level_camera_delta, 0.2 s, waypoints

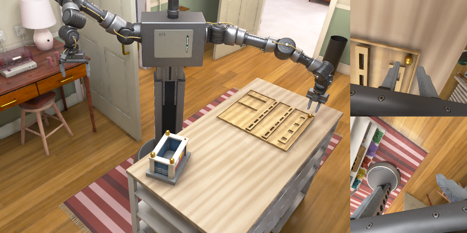R -475 803 1385, 0 100 0, -100 0 -7, 110. L 854 1072 1511, 0 100 0, 76 0 -65, 36. Base. Camera 1141, 2 61 79, 100 -3 0

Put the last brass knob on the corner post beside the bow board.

L499507499 B500500500
